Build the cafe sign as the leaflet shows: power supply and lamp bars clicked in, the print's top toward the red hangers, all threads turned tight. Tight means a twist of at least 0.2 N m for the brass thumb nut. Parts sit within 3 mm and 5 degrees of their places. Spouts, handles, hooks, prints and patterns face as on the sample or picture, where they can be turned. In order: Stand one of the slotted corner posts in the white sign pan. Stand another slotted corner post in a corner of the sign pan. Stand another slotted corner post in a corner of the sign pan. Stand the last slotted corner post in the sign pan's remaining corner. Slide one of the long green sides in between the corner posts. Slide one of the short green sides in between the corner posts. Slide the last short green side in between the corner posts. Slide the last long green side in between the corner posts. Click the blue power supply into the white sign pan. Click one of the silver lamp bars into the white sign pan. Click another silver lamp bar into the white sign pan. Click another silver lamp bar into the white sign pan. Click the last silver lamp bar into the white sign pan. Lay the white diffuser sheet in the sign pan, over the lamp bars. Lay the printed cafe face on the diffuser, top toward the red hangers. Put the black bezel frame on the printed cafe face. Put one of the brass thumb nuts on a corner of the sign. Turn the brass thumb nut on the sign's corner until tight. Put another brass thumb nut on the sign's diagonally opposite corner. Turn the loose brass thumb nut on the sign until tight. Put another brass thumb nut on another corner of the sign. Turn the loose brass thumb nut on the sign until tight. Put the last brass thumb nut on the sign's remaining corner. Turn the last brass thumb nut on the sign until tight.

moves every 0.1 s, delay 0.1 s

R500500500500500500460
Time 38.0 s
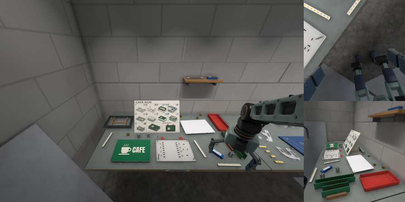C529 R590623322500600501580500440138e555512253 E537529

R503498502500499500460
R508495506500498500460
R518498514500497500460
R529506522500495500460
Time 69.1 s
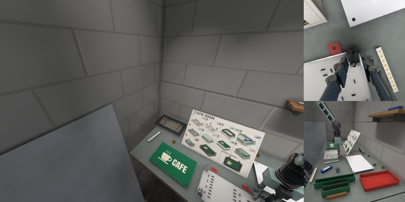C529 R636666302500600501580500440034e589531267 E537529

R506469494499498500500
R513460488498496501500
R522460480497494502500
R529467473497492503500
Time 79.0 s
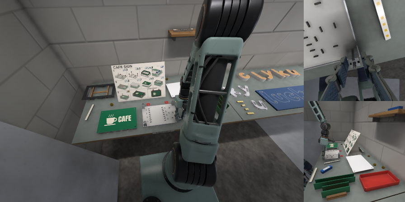C551 R547658342503598480599500514032e534515313 E492550

R501484500
R505474501501500500500
R512468503501500500486
R526468506501500500500
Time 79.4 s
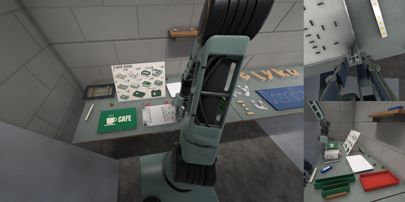C551 R548652342503598481599500514032e534512307 E492550

R538474509502500501500
R547480511503500501500
R550486511503500500500
R551491511503500500500
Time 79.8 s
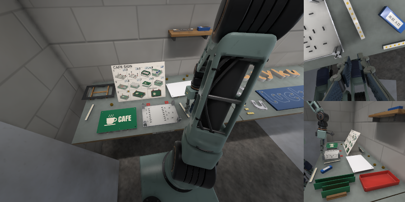C551 R563640346502599484599501514018e538509301 E492550

R551494512503500500500
R552496512504500500500
R553498512504500500500
R552500512504500500500
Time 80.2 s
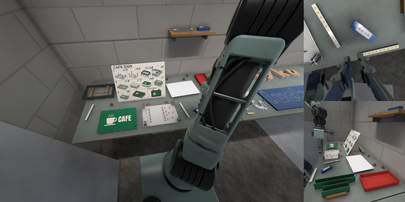C551 R585637352501599489599501514018e547512303 E492550

R552502512504500500500
R552505512504501500500
R552507512504501499500
R552509512504500499500
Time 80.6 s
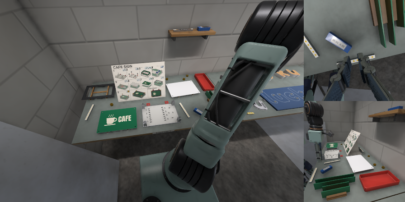C551 R608637357500600494599501514018e559518308 E492550

R550512512504500500500
R544516510504500500500
R534519508
R520517505502500499500
